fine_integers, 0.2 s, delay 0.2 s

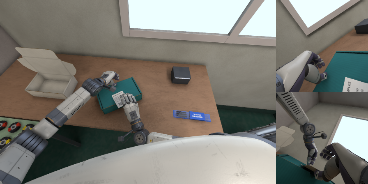R 454 -15 125, 92 19 -34, 34 3 94, 50, tips 15 9 123, 21 74 126, 4 74 125, -13 75 122, -28 77 109. L 621 5 98, 23 -29 -93, -82 46 -35, 21, tips 15 -30 124, 21 -65 125, 4 -66 125, -12 -66 121, -27 -68 109. Base. Head -14 57. Camera 116 -18 719, 53 -13 -84, -25 -97 0
45375,-1520,12486,13688,16099,11690,5025,1534,886,12319,2084,7412,12578,399,7410,12509,-1273,7509,12173,-2751,7667,10950,62098,483,9762,-14940,26311,-5812,2068,1530,-2979,12408,2100,-6521,12519,374,-6573,12496,-1208,-6624,12139,-2706,-6820,10911,0,0,0,-2475,9989

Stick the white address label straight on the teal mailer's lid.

45489,-1486,12353,13634,16181,11736,4168,1547,1793,12434,2077,7511,12570,403,7351,12576,-1254,7441,12171,-2773,7685,10936,62043,780,8978,-15001,26342,-5689,3665,1249,-1406,12605,2098,-6550,12533,376,-6579,12493,-1210,-6619,12142,-2712,-6802,10909,3,-7,3,-2467,9986
